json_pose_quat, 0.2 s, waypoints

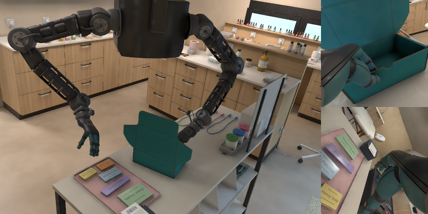R 277 -322 1023, 39 -25 -88, 81 56 20, 96, tips 15 -12 123, 21 106 124, 4 106 125, -13 107 122. L 194 130 933, -17 -36 -92, -64 74 -18, 0, tips 15 -41 124, 19 -54 125, 4 -52 125, -12 -51 121. Base. Camera 1311 -389 1770, -84 31 -45, 30 95 11
{"right": {"position": [0.277, -0.322, 1.023], "rotation": [0.241, 0.471, 0.848, -0.016], "gripper": 0.096, "thumb": [0.015, -0.012, 0.123], "index": [0.021, 0.106, 0.124], "middle": [0.004, 0.106, 0.125], "ring": [-0.013, 0.107, 0.122]}, "left": {"position": [0.194, 0.130, 0.933], "rotation": [0.142, 0.326, -0.923, 0.147], "gripper": 0.000, "thumb": [0.015, -0.041, 0.124], "index": [0.019, -0.054, 0.125], "middle": [0.004, -0.052, 0.125], "ring": [-0.012, -0.051, 0.121]}, "base": [0.000, 0.000, 0.000]}

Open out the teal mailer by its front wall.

{"left": {"position": [0.179, 0.128, 0.933], "rotation": [0.125, 0.401, -0.894, 0.159], "thumb": [0.017, -0.066, 0.112], "index": [0.020, -0.037, 0.117], "middle": [0.005, -0.045, 0.121], "ring": [-0.012, -0.049, 0.121]}}
